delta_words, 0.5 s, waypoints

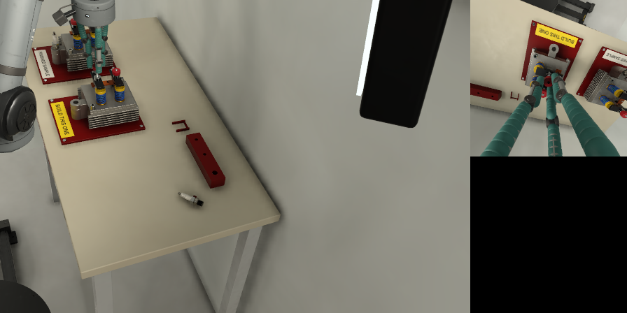R -249 783 1081, 0 100 0, -100 0 9, 21. Base. Camera 1808, 10 70 71, 99 -15 0

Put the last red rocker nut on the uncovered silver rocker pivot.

R left 1 down 9 near 1 close 4 B500500500
